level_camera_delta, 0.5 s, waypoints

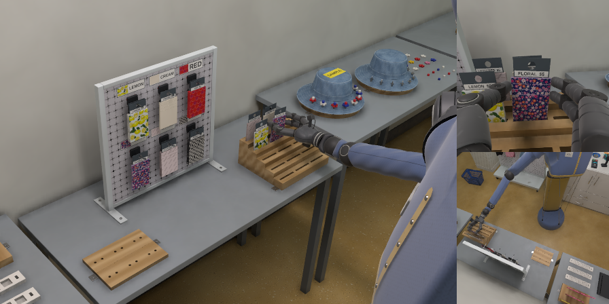R 265 1142 1938, -68 6 73, 73 11 67, 73, tips 0 -52 177, 15 43 178, -15 44 178. Base. Camera 2076, 3 56 83, 100 -5 0

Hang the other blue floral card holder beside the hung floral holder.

R482419509500500500485t500504500i500498500m500497500 B500500500
